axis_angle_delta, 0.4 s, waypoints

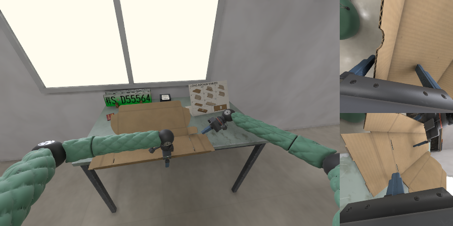R 774 -345 933, -3 79 -62, -3 61 79, 0. L 656 -59 865, 17 1 -98, 98 4 17, 110. Base. Camera 150 -17 1536, 83 -11 -55, -14 -99 0

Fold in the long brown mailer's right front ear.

right position: -10.3 -0.3 2.1; rotation: 0.42 0.40 0.82 0.2
left position: 0.0 0.1 -0.8; rotation: -0.01 1.00 -0.03 2.1; gripper: 11.0
base: 0.0 0.0 0.0
